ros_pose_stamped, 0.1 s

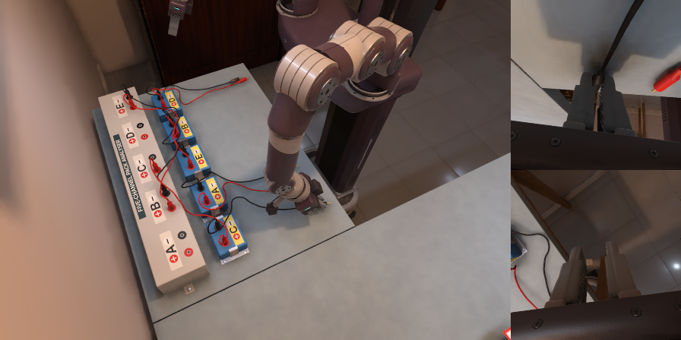R 416 -405 159, 31 -14 -94, -41 -91 0, 25. L 260 342 25, -56 13 -82, -23 -97 0, 11. Base. Camera 614 655 870, -24 -49 -84, -90 43 0
right_pose: {position: {x: 0.4156, y: -0.4052, z: 0.1593}, orientation: {x: 0.963, y: -0.205, z: 0.171, w: 0.035}}
right_gripper: {position: 0.0248}
left_pose: {position: {x: 0.2597, y: 0.3419, z: 0.0247}, orientation: {x: -0.947, y: 0.109, z: 0.301, w: 0.035}}
left_gripper: {position: 0.0111}
base: {forward: 0.0000, left: 0.0000, turn_left: 0.000}

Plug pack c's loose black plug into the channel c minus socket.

right_pose: {position: {x: 0.4152, y: -0.4053, z: 0.1595}, orientation: {x: 0.963, y: -0.206, z: 0.171, w: 0.035}}
left_pose: {position: {x: 0.2610, y: 0.3402, z: 0.0507}, orientation: {x: -0.956, y: 0.111, z: 0.266, w: 0.047}}
left_gripper: {position: 0.0001}
base: {forward: 0.0000, left: 0.0001, turn_left: 0.000}
